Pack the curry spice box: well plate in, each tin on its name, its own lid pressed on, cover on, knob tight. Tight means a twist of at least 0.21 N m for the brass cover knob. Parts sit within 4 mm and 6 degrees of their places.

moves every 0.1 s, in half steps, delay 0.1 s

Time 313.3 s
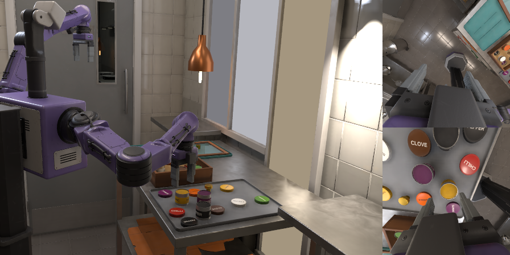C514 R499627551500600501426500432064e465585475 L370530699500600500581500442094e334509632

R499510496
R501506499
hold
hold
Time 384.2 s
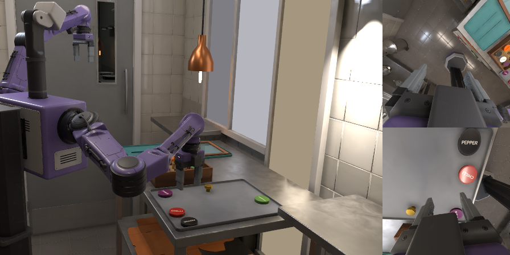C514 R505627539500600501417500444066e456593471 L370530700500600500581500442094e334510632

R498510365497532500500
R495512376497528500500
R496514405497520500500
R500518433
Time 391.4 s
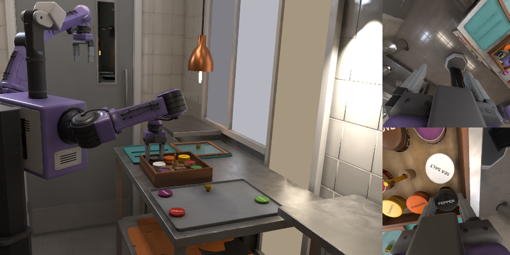C514 R466633635500600500407500462054e487555557 L370530700500600500581500442094e334510632

R500524500
R500530500
hold
hold
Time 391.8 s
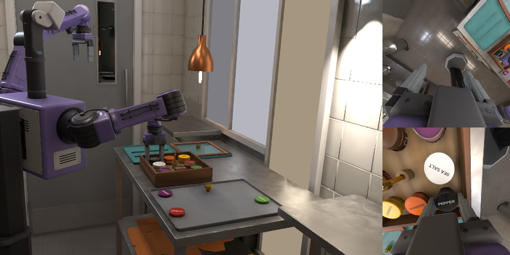C514 R466634635500600501407501463055e487556557 L370530699500600500581500442094e334509632

hold
hold
hold
R500508497
R500502497499500501510
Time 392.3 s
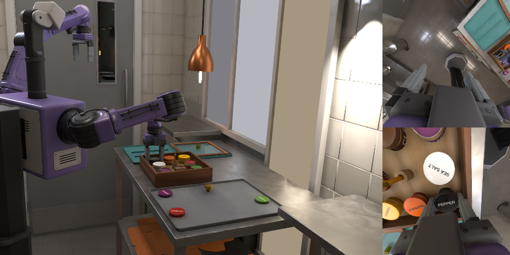C514 R466635635500600501407501463054e487556557 L370530699500600500581500442094e334510632

R500500497499500501507
hold
R500496500
hold
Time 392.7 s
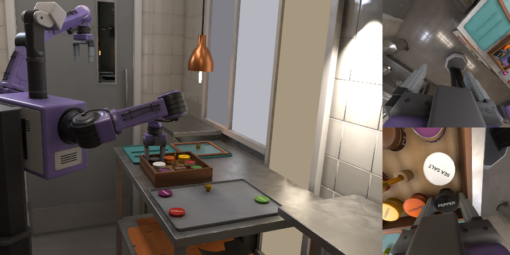C514 R466635635500600500407500463061e487556557 L370530700500600500581500442094e334510632

hold
hold
hold
hold
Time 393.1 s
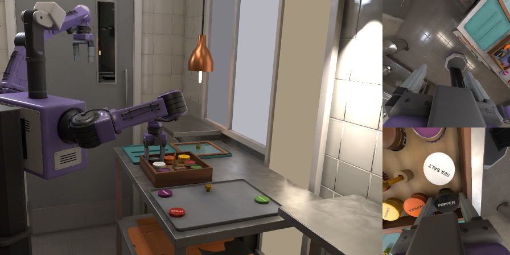C514 R466635635500600500407500463061e487556557 L370530700500600500581500442094e334510632

hold
R500486500
R500470500
R500446500
R499432499
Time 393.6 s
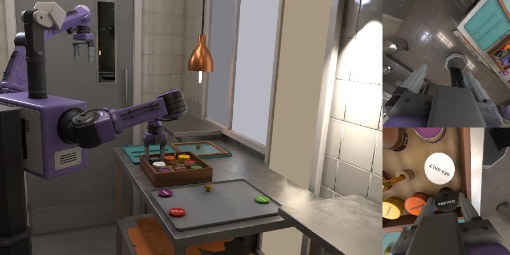C514 R466633635500600500407500462061e487555557 L370530700500600500581500442094e334510632

R499422499
R499424499
R500438500
R500456500
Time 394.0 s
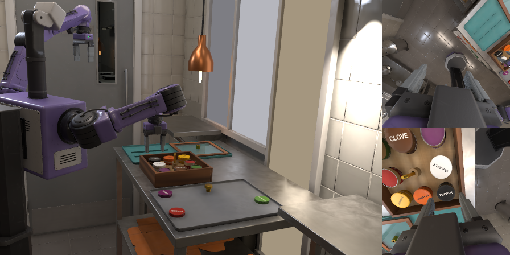C514 R466621635500600500407500463061e486550555 L370530700500600500581500442094e334510632

R500476500
hold
hold
hold
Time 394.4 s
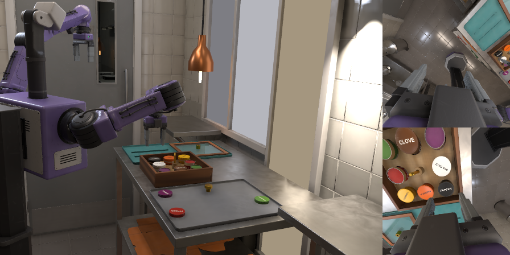C514 R466615635500600500407500462061e485547554 L370530700500600500581500442094e334510632

B501500500
B510500500
B525500501
B540500503
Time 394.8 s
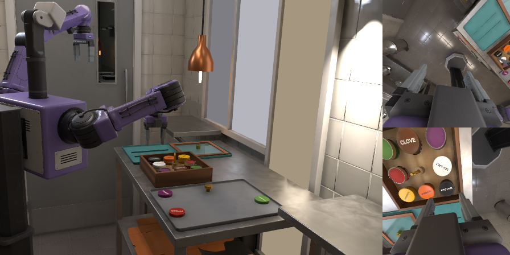C514 R467614635500600500407500463061e485547555 L371529700500600501581500442094e335510633

B548500504
B547500504
B538500504
B522500503
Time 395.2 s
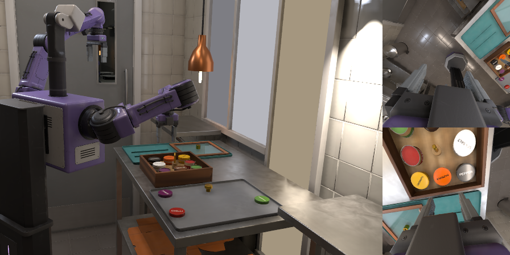C514 R479616653499600499407499462061e496547569 L384531719499600499581500442094e345510648

hold
hold
hold
hold
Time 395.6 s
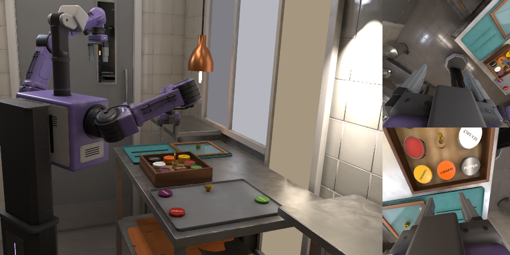C514 R479615655500600500408500462061e499547575 L383530719500600500582500443094e347510652

hold
hold
hold
hold
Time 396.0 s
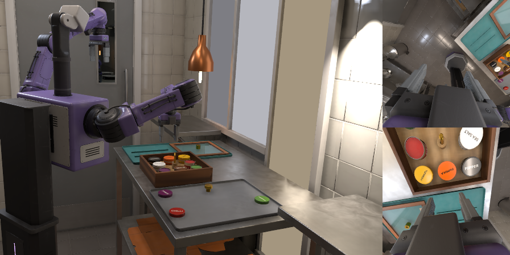C514 R480616656500600500407499462061e499547575 L385531721500600500582500442094e348510652

hold
hold
hold
R501486501
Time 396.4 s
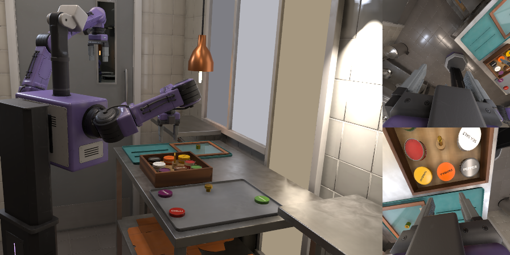C514 R480615655500600500407500462061e499547574 L384530720500600500582500442094e348510652

R500468500
R499446499
R499436499
R500440500
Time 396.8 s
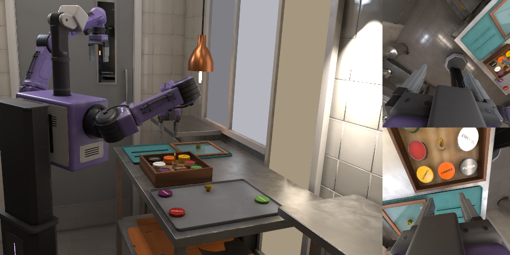C514 R480608655500600500407500462061e498544574 L384530720500600500582500442094e348510652

R499454501
R500474500
R500488500
hold
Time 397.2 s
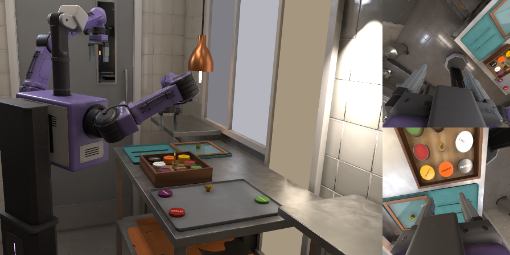C514 R480602655500600500407500462061e497542573 L384530720500600500582500442094e348510652

hold
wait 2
R497498500500498500500
R491494502501496499500
R480486504504490496500e490484501
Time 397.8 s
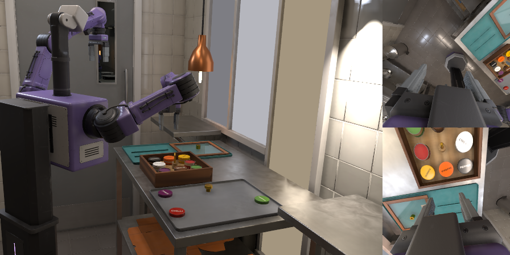C514 R480602655500600500408500462061e497542573 L384530720500600500582500442094e348510652

R470478508505484493500e481472503
R460468509506478489500e474460504
R448462508508474488500e466450504
R441460509510470484500e459442502
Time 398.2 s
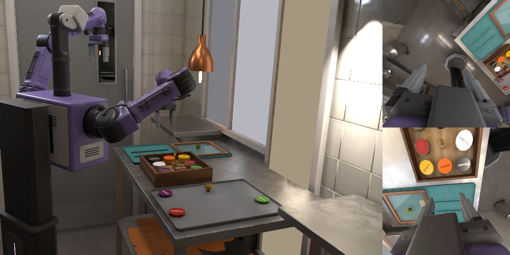C514 R473597657505600504413506451061e493536574 L384530720500600500582500442094e348510652

R444458512514464477500e448434498
R461458529522456465500e442432495
R492460555534452454500e444438491
R526460584544450445500e455454492
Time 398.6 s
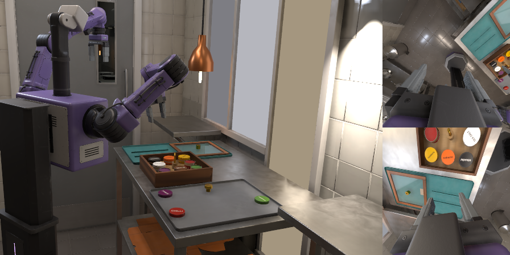C514 R466591660518597516427524436061e486527573 L384530720500600500582500442094e348510652

R545454605553446442500e469470490
R547444616556440440500e481480490
R530436615556430440500e485484489
R503430606552422438500e488486489
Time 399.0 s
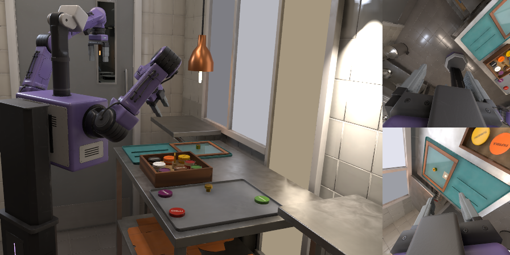C514 R472582678537577552465564431061e480521572 L384530720500600500582500442094e348510652

R470434590546412438500e488488487
R439448570536404438500e488488487
R414472544525398441500e489488488
R397496519513396446500e491490490
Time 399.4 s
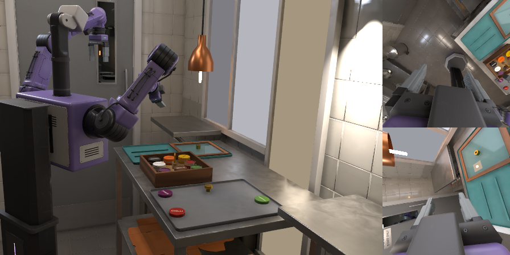C514 R467572693523547585525582448061e477518570 L384530720500600500582500442094e348510652

R387516496504398456500e495494491
R385528476493406474500
R393534461481416490500e507504499
R411538451469428501500e512510505
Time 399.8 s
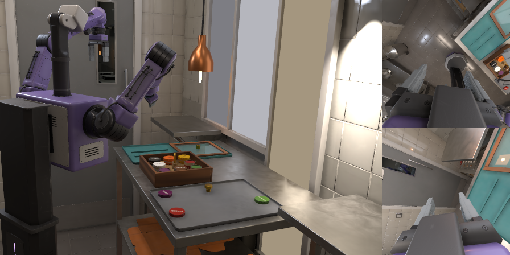C514 R445575691476545586568571481061e475516569 L384530720500600500582500442094e348510652

R437548438457440503500e518514508
R467556430449452500500e522520510
R496560426444462494500e528524510
R524564425441472485500e530528513
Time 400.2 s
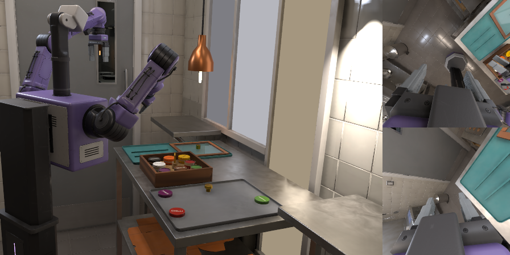C514 R437582682454563563572568486061e477518570 L384530720500600500582500442094e348510652

R551564428442482479500e532530512
R571560432445490474500e532532512
R587554439449498470500e531532510
R598548445454504466500e528530510
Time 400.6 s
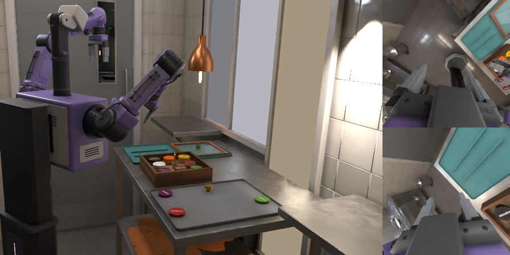C514 R446593669458584533582551474061e482523571 L384530720500600500582500442094e348510652

R605540450458508462500e525528507
R605532455464512462500e522526507
R600524462468514464500e518524505
R591518467474514467500e515522505
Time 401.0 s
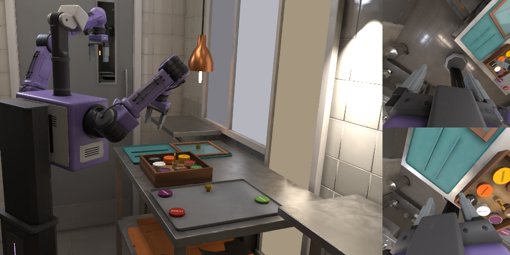C514 R463600661479597513589525461061e487528572 L384530720500600500582500442094e348509652

R581512474479512470500e514518504
R569508479484512476500e513514502
R552504483490510482500e508510501
R535502488494506487500e506506500
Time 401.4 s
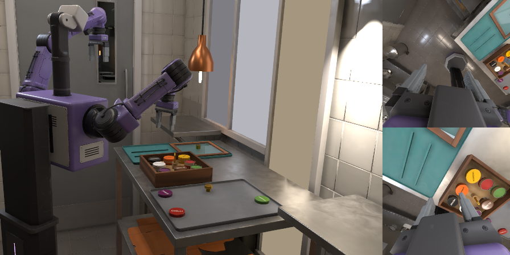C514 R476602656495600502588505453061e489531573 L384530720500600500582500442094e348509652

R519500494e501504501
Re500502503
hold
hold
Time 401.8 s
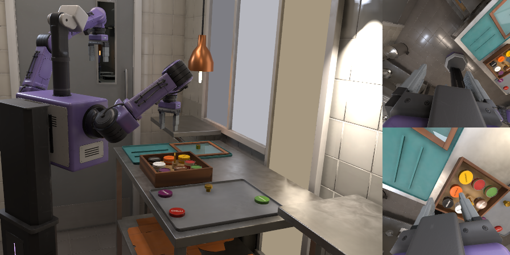C514 R480602655500600500587500452061e490532573 L384530720500600500582500442094e348510652

R501500499500502500505
R512504487
R527508471500504500500
R550514448500504500500
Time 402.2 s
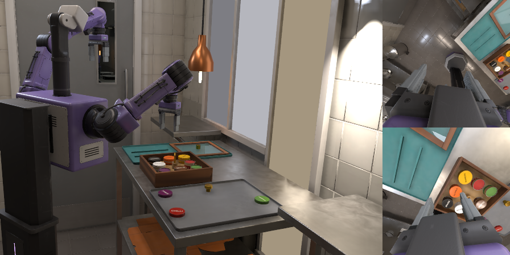C514 R481602654500600500587500451066e490532573 L384530720500600500582500442094e348510652

R567518428500506500500e533520428
R582524414500508500500e538530413
R589526405500510500500e536538404
R592528402499510499500e531542403
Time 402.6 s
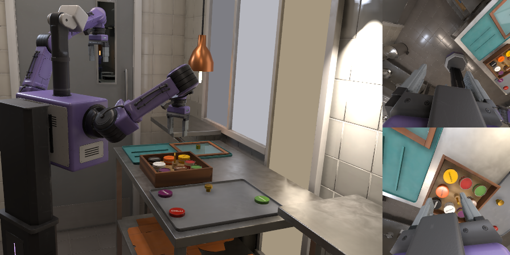C514 R492605642500600501585501447066e495535561 L384530720500600500582500442094e348510652

R593526399499510499500e524546404
R591526401497510500500e519552406
R594526401497510500500e514558410
R594528401497510500500
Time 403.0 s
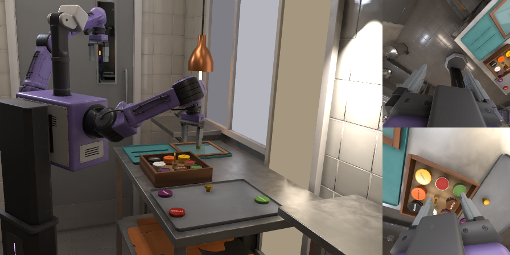C514 R508610625500600500582500442066e500542544 L384530720500600500582500442094e348509652

R595528400499510499500
R595528400499510499500
R595526400499508499500
R594526401499508499500e495584440
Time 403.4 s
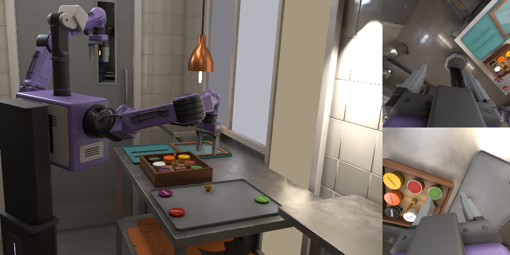C514 R525615608500600501578500438066e501554529 L384530720500600500582500442094e348510652

R594526401499510499500e493590447
R595528400499510499500e491584457
R597528398497510500500e488566465
R597528398497510500500
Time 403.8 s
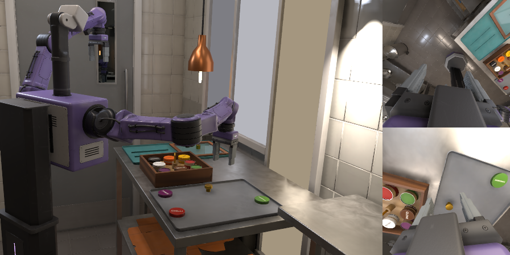C514 R541620592500600501575501434066e500569519 L384530720500600500582500442094e348509652

R595526400499510499500
R595526400499510499500
R594528401499510499500
R591528404499510499500
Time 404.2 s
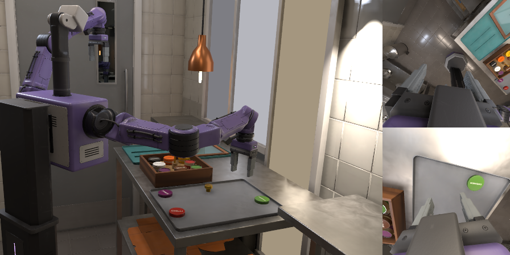C514 R557624575499600501571501430066e498577515 L384530720500600500582500442094e348510652

R583528413499510499500
R565524432
R547522453
R526518475
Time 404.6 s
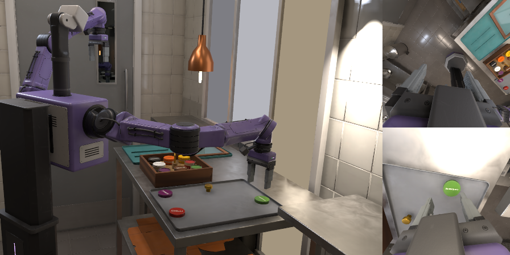C514 R570630561499600500568501426066e499575517 L384530720500600500582500442094e348510652

R512514489
R503508497
R500504500
hold
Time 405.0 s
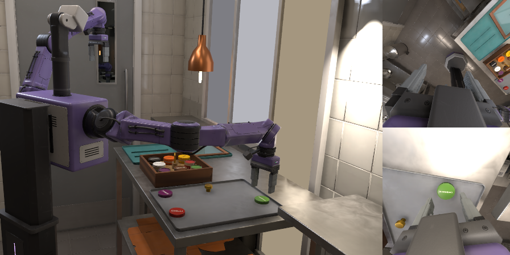C514 R573632558500600500567500426066e500573518 L384530720500600500582500442094e348510652

hold
hold
R501514501
R503532503
R503550503
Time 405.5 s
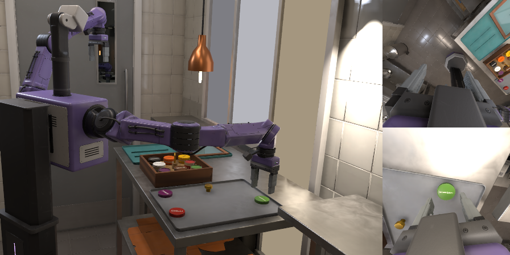C514 R573634559500600500567500426066e500573518 L384530720500600500582500442094e348510652

R503554503
R503548500
R501534499
R500518500
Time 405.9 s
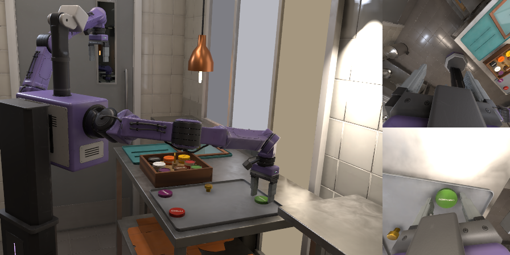C514 R573643559500600500567500426066e501572520 L384530720500600500582500442094e348510652

hold
hold
R500500500500500500479
hold
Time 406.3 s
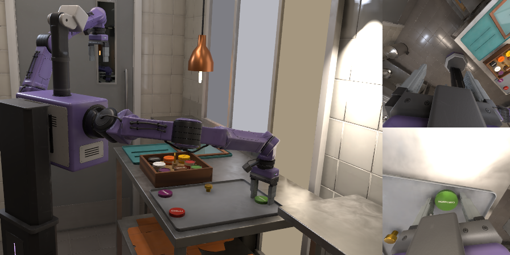C514 R573644559500600500567500426066e501572520 L384530720500600500582500442094e348510652

hold
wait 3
R491488508
R478476520
R456462541500496500500
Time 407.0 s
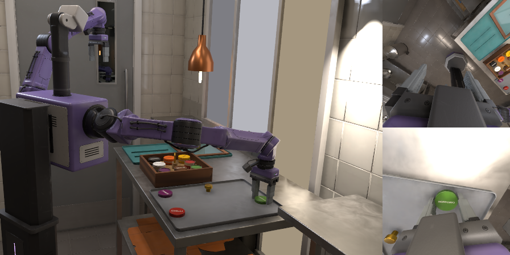C514 R573643559500600500567500426054e501572520 L384530720500600500582500442094e348510652

R436458557500494500500
R419458574500490500500
R410460582500488500500
R404462588500486500500
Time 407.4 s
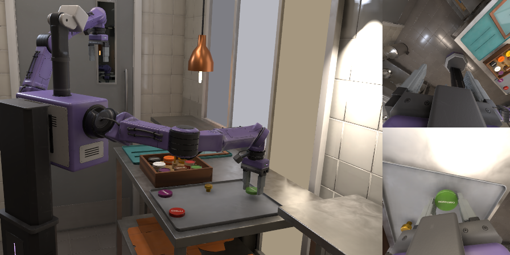C514 R562636570501600500570499429054e498579515 L384530720500600500582500442094e348510652

R402464589500486500500
R401466590500486503500
R399468592500486503500
R399468592500484503500
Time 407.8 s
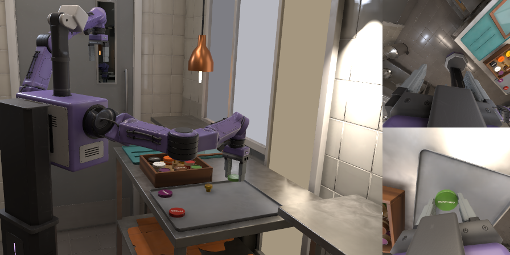C514 R545630585501600500576499435054e499576516 L384530720500600500582500442094e348510652

R399470592501486501500
R399472592501486501500
R399474592501486501500e517432552
R404478588500486503500e515432559
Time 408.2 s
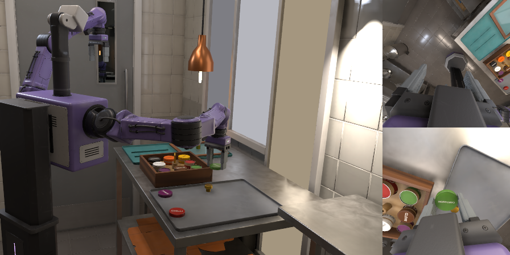C514 R530625598501600500581499441054e500569520 L384530720500600500582500442094e348510652

R411484581500488503500e513440563
R431496564501490501500
R452508545
R475514523501498501500
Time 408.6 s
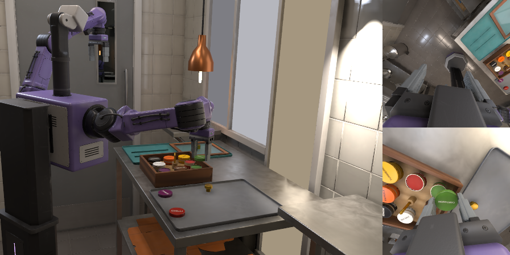C514 R514622613501600500585499447054e503557531 L384530720500600500582500442094e348509652

R490514509
R497510503
R500508500
hold
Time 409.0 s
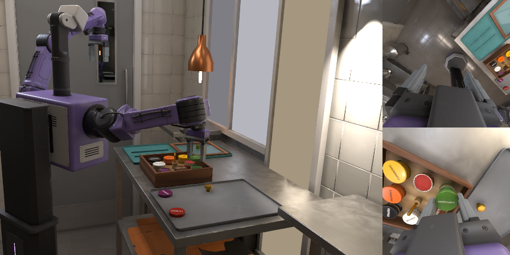C514 R512624615501600500585499447054e503556533 L384530720500600500582500442094e348509652

hold
hold
hold
R501506499
R501512499
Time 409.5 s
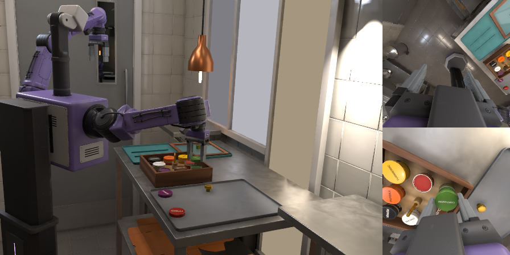C514 R512624615501600500585499447054e503556533 L384530720500600500582500442094e348509652

R501520499
R501526499
R501528499
R500528500
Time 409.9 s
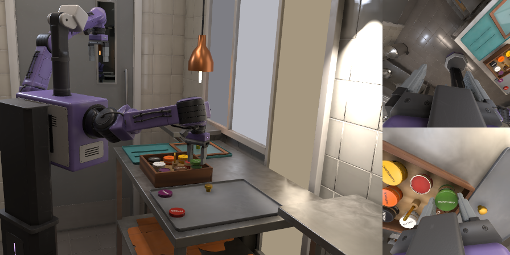C514 R513628615501600500585499448054e503557533 L384530720500600500582500442094e348509652

R500526500
R500526500
R500526500
R500524500
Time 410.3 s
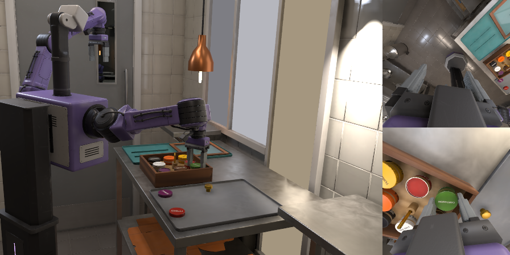C514 R513633615501600500585499447054e504558534 L384530720500600500582500442094e348509652

R500524500
R499528499
R499528499
hold
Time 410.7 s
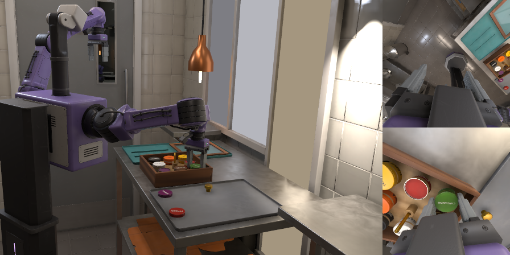C514 R512634615501600500585499447055e504558534 L383530719500600500582500442094e348509652

hold
hold
R501508499
R501502499500500503510
R501502499499500501509
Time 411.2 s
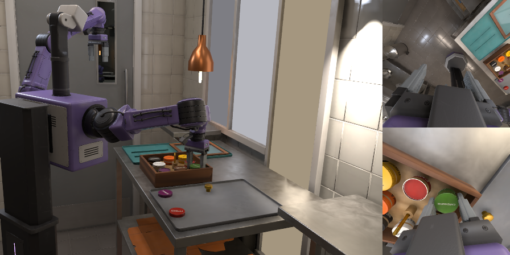C514 R512635615501600500585499448054e504558534 L384530720500600500582500442094e348509652

R500500500
R499496499500500500500
R497492500
R500478500
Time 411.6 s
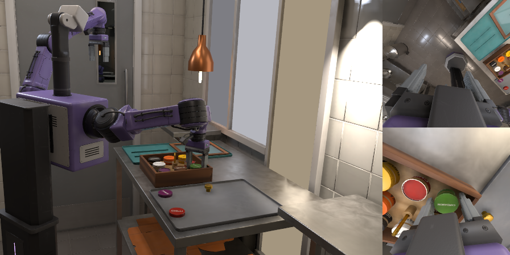C514 R512635615500600500585500448063e504558534 L384530720500600500582500442094e348510652

R501462501
R501464501
R500476500
hold
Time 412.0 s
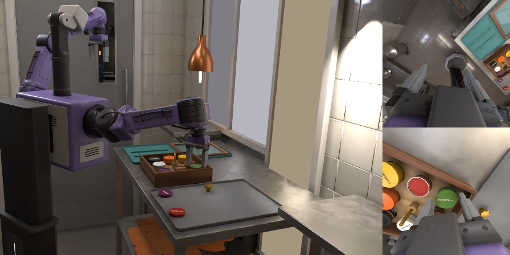C514 R513630615500600500585500448063e504557533 L384530720500600500582500442094e348509652

hold
hold
R500500500500500500469
hold
